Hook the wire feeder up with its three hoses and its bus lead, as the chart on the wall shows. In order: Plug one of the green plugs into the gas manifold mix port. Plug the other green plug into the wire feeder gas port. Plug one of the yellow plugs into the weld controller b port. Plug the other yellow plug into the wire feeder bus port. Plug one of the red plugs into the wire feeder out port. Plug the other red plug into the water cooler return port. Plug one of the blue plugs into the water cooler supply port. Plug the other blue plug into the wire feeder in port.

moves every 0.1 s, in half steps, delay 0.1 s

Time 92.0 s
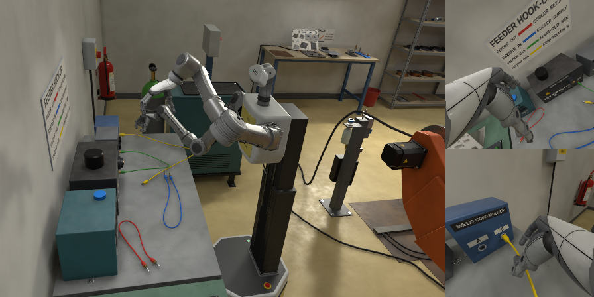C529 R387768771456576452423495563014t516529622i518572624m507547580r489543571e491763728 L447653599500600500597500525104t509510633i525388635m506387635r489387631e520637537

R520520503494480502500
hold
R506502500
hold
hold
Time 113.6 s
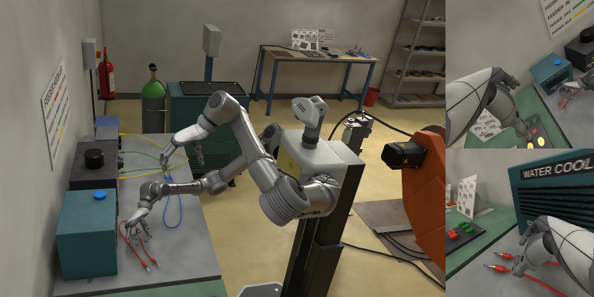C529 R442772525538573443420495441014t516529622i518572624m507547580r489544571e515753619 L483653499500600500597500524104t509510633i525388635m506387635r489387631e556636437

R514514503
R528532504
R540550506
R544556504
R536552498
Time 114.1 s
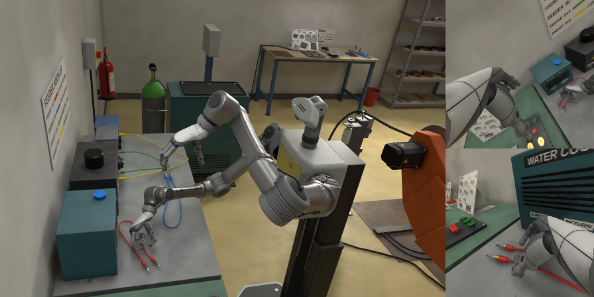C529 R448780526537573443420495441014t516529622i518572624m507547580r489544571e520757620 L483653499500600500597500524104t509510633i525388635m506387635r489387631e556636437

R524542493502500500500
R518528497
R518518507
R525506517
R529502522
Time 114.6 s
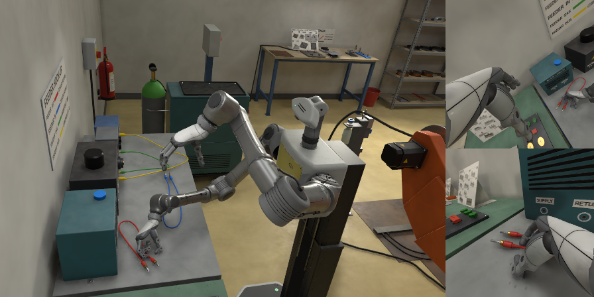C529 R454788526537574443420495441013t516530622i518572624m507547580r489544571e527762622 L483653499500600500597500524104t509510633i525388635m506387635r489387631e556636437

R531498524t500498501
R525492521
R510480507
R492466494
R469466482
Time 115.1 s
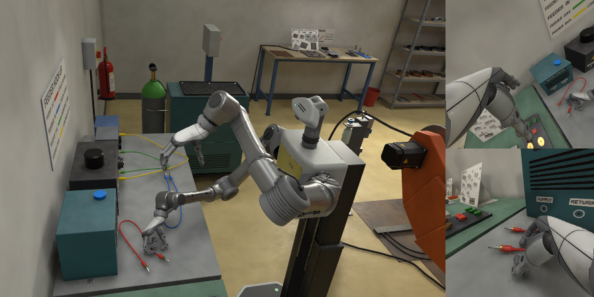C529 R458786530537574443420495441015t516529622i518572624m507547580r489544571e530764625 L484653499500600500597500524104t509510633i525388635m506387635r489387631e556637437

R453476475
R442484469
R440486469
R450488473
R463490480e463464476
